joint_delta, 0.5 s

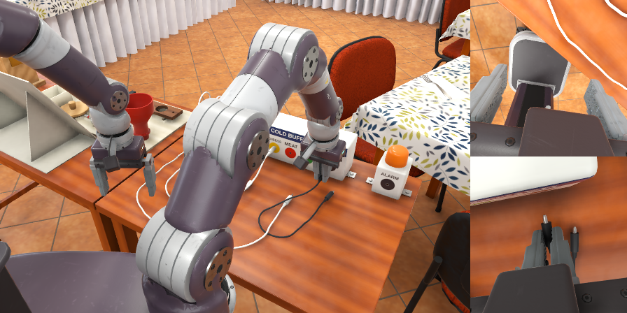R joints 32 40 15 84 2 26 -3, 497 -456 49, 22 -12 -97, -50 -87 0, 10. L joints -34 20 7 115 0 37 34, 351 -9 124, 0 0 -100, 0 -100 0, 94. Torso joints 625. Base. Camera -280 -277 674, 81 4 -59, 4 -100 -2

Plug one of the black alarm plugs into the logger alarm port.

R498555469424492551504490 B500500500
